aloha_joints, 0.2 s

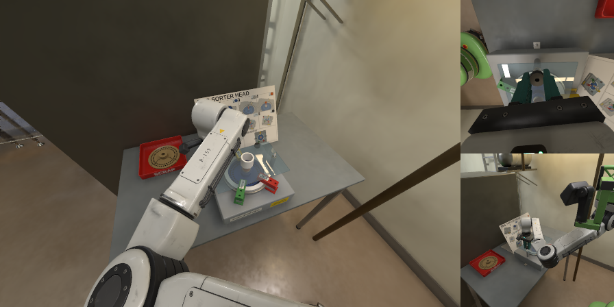R joints -54 67 90 114 112 99 -146, 819 24 991, 0 0 -100, 100 -5 0, 27. Torso joints 526. Base. Camera 509 154 1445, 57 -35 -75, -52 -85 0
[-0.936, 1.162, 1.579, 1.985, 1.952, 1.720, -2.546, 0.28, 0.526, 0.000, 0.000, 0.000]

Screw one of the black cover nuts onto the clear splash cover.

[-0.937, 1.155, 1.589, 1.980, 1.964, 1.712, -2.542, 0.00, 0.526, 0.000, 0.000, 0.000]
